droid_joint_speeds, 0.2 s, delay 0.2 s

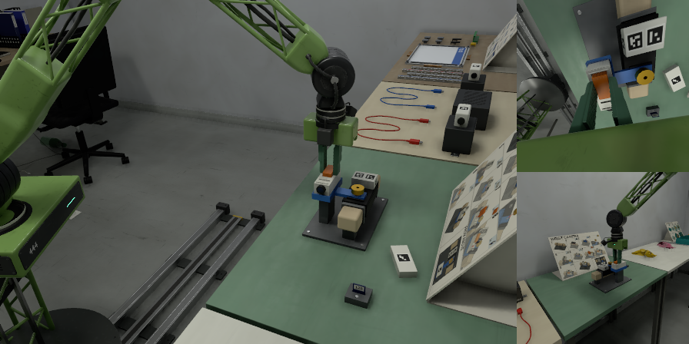R joints -3 39 93 0 48 -65, 903 42 126, 0 0 -100, 93 -37 0, 21. Torso joints 556. Base. Camera 843 -870 648, -10 87 -49, 99 8 -6

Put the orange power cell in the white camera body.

[0.00, 0.00, 0.00, 0.00, 0.00, 0.00, 0.69, 0.001, 0.000, 0.000, 0.00]
